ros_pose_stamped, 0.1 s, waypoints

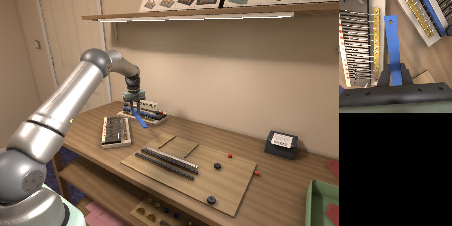R 676 230 922, 1 0 -100, 85 -53 1, 22. Base. Camera -76 -494 1343, 77 51 -38, 56 -83 0
pose: {position: {x: 0.6755, y: 0.2302, z: 0.9216}, orientation: {x: 0.874, y: 0.486, z: 0.005, w: 0.006}}
gripper: {position: 0.0221}
base: {forward: 0.0000, left: 0.0000, turn_left: 0.000}

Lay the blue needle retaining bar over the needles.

pose: {position: {x: 0.6464, y: 0.3025, z: 0.9146}, orientation: {x: 0.887, y: 0.463, z: 0.005, w: 0.003}}
gripper: {position: 0.0001}
base: {forward: 0.0000, left: -0.0001, turn_left: 0.000}
